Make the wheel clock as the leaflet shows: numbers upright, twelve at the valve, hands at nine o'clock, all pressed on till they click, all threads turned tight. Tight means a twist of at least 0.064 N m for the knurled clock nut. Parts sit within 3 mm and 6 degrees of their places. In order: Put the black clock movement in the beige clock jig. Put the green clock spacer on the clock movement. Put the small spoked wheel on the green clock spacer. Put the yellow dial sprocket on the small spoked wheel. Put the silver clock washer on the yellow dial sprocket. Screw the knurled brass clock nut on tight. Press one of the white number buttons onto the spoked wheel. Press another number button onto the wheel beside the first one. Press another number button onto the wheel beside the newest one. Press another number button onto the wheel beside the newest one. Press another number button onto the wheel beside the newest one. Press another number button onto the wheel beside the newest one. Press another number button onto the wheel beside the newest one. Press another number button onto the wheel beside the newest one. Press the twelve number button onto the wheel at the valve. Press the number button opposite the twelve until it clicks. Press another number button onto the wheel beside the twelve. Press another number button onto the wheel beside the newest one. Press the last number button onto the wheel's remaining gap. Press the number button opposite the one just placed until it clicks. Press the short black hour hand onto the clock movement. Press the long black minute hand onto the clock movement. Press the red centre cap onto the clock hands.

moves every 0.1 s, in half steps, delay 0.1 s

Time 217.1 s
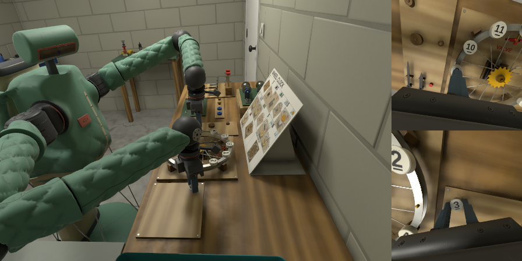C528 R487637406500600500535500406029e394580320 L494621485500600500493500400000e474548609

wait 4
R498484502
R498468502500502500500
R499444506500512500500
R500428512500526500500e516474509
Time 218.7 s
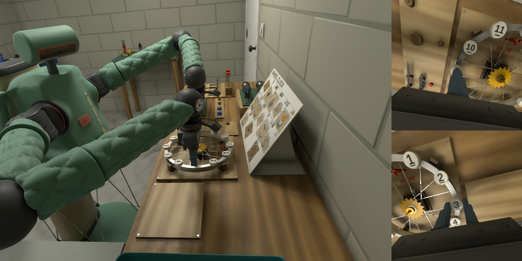C528 R490622422500600500492500400029e406571327 L494621485500600500493500400000e474548609

R498500502
hold
hold
hold
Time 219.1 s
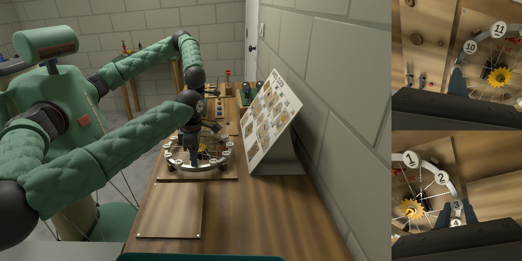C528 R490623423500600500492500400029e407572327 L494621485500600500493500400000e474548609

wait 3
R498504500 L498504502
R498512502 L498512502
R498518502 L498520502
R498520502 L496522503
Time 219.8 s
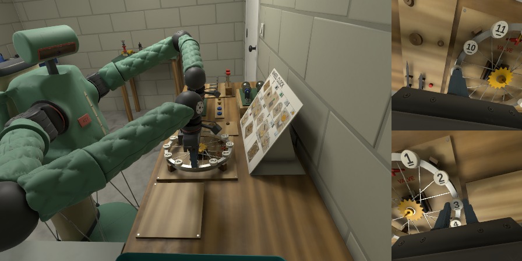C528 R490624423500600500492500400029e407573327 L494623485500600500493500400000e474549609

R498518500 L496522503
R498518500 L496522503
hold
L496520503
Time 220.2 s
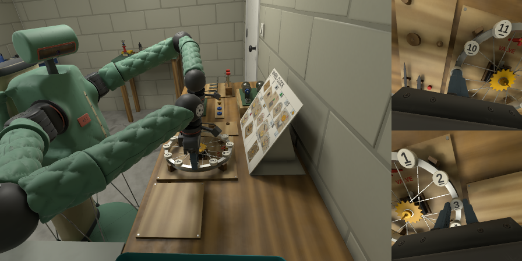C528 R490626423501600500492500400029e407574327 L494624485501600499493499400000e475550609

R498508500 L496506503
R498500500 L496490503
R498498500 L496480503
L496474501e499488494
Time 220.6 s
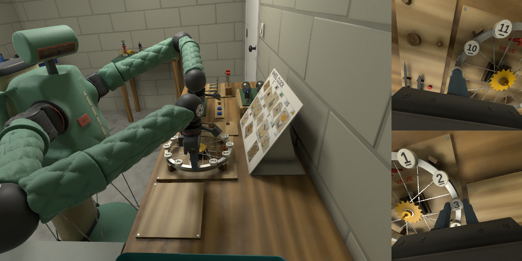C528 R490626423500600500492500400029e407574327 L494624485500600500493500400000e475550609

L496478501500500500500
hold
hold
hold
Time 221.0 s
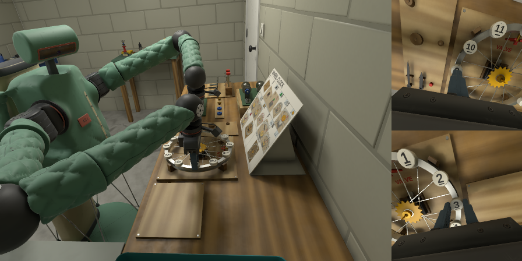C528 R490626422500600500492500400029e407574327 L494621485500600500493500400000e474548609

R498498502500500500516 L498498502
hold
hold
hold
R498490502 L491498508
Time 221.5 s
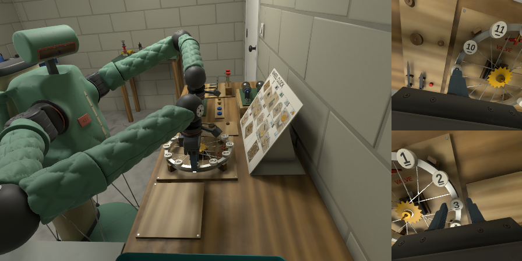C528 R490626422500600500492500400045e407574327 L494621485500600500493500400000e474548609

R498478502 L483498517
R496456501 L474496527500516500500
R494428499e503476506 L467496534500544500500
R486414488e490470500 L467498534500566500500
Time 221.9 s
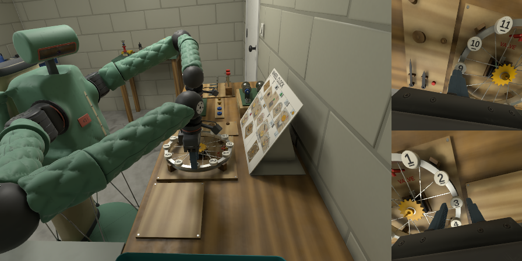C528 R490622422500600500492500400045e407572327 L491621488500600500489500401000e473548612

R471416471 L471498531500578500500
R452438447 L474498525500582500530e499526518
R436464426 L477498520500582500500e499522516
R426484415 L479498520502582500500e501524516
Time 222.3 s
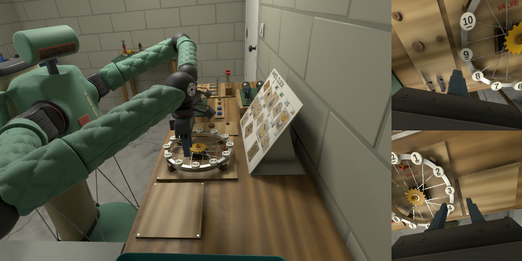C528 R484606416500600500492500400045e399568324 L486621494500600500440500420000e471552619

R422492414 L479498522502582500500e501528516
R428494423 L479498522500582500500e500528514
R440498435 L481500521500582502500e501530516
R458498455 L483498521500582500500e500526512
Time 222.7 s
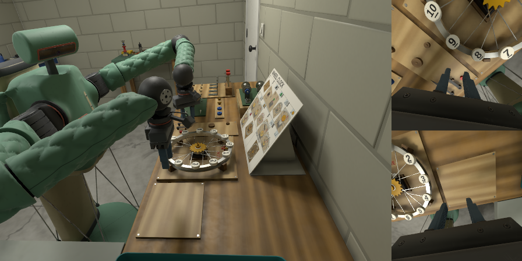C528 R469605399500600501492501400045e377573315 L482621498501600500406501466030e470556623

R473498470 L481498521500582500500e498522514
R483498485 L481498520500582500500e498522514
L481500520500582500500e498520513
L481498520500582500500
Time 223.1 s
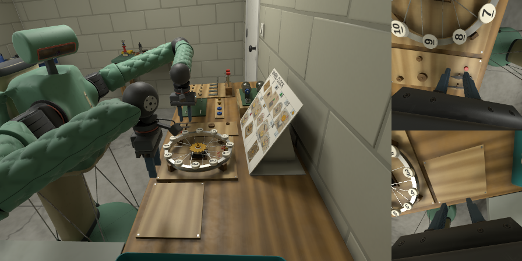C528 R463605391500600501492501400045e368576312 L478621502500600500403500525030e469560628

R498496502 L481498520500584500500
L479500522500582500500
L477502522502582500500e496518515
L477502522500580500500e494514513
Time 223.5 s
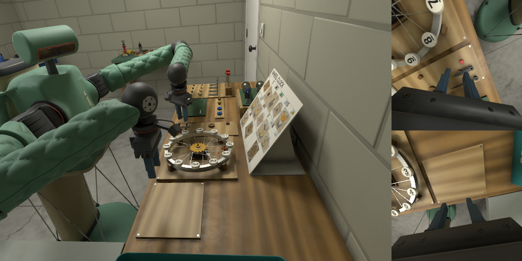C528 R462605391500600500492500400045e367576312 L474621506500600500434500575030e468564632

L475508523500580500500
L476516524500574500500
L474528527500562500500
L478534524500542500500
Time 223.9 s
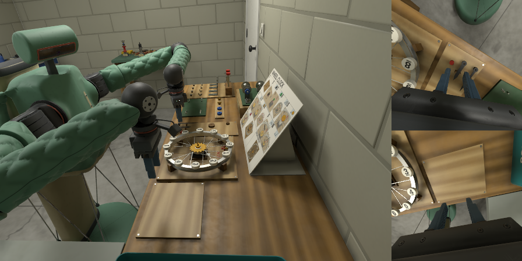C528 R462605391500600500492500400045e367576312 L470624510500600500485500599030e466568636

L485532517500520500500
L491524508
L496512503
L498506502500500500500
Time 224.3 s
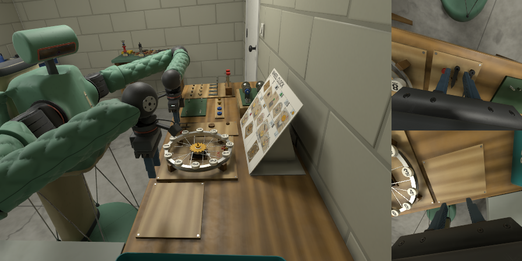C528 R462605391500600500492500400045e367576312 L467630514500600500504500600030e465573639

L498500502
hold
hold
L498508502500504500500
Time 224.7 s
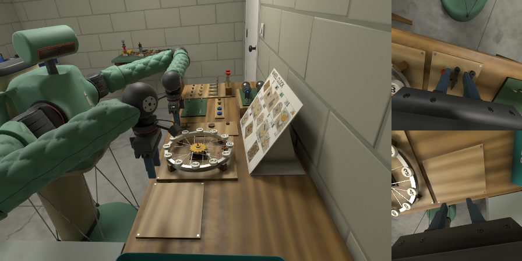C528 R462605391500600500492500400045e367576312 L467631514500600500504500600030e465574639

L498518502500508500500e504508497
L498520502
L498514502
L498508502
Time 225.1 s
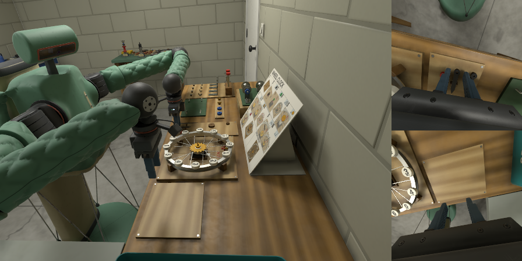C528 R462605391500600500492500400045e367576312 L467635514500600500508500600030e465574639

hold
hold
L498498500500502500470
hold
L498498502500500500500
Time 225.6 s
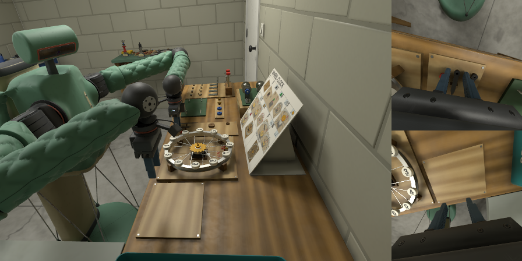C528 R462605391500600500492500400045e367576312 L467636514500600500508500600019e465575639

hold
hold
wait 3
L498484500
L498468500
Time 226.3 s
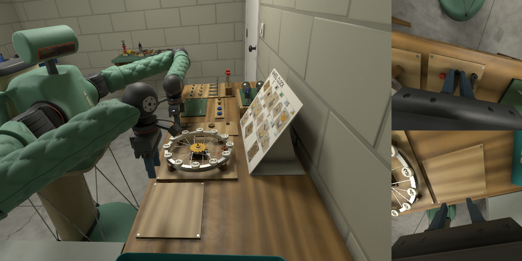C528 R462605391500600500492500400045e367576312 L467635514500600500508500600013e465575639

L501442494
L505426483500498500500
L517426458500482500500e522458453
L526442437500462500500e533458433
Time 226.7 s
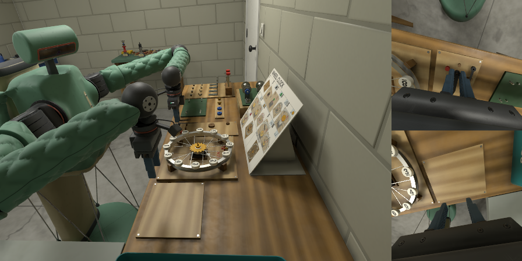C528 R462605391500600500492500400045e367576312 L468623511500600500506500600013e466570638

L531466424500442500500e539468420
L533484423500430498500e537478421
L530494428498424498500e532482425
L527496434498422498500e528482426
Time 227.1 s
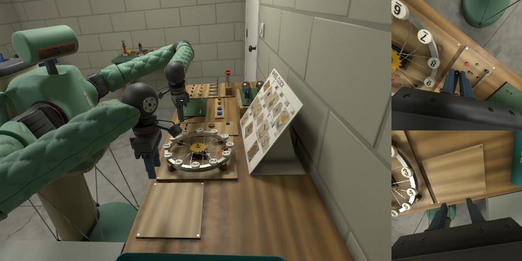C528 R462605391500600500492500400045e367576312 L475618495500600501464499593013e472562623

L526496439500424500500e525482433
L526498437500424500500
L529498432500422498500
L530498428500422498500e521486421
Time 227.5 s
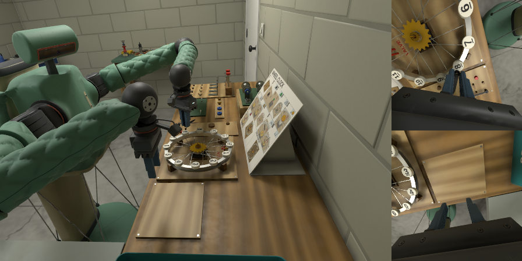C528 R462605391500600500492500400045e367576312 L480618481499600501420499560013e477557609

L533498421498428498500e519486413
L536496415498436498500e520490405
L533496419500460500500e519500409
L528500430e517508420
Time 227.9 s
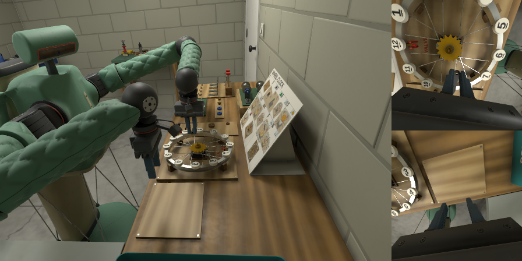C528 R462605391500600500492500400045e367576312 L488617464500600500401500515013e480553592

L518506454e513514445
L510508476
L503508491
hold
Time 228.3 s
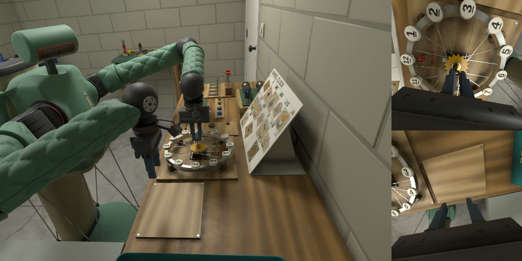C528 R462605391500600500492500400045e368576312 L492619455500600501401499512013e482554581

hold
L498498502
hold
hold
L498496502
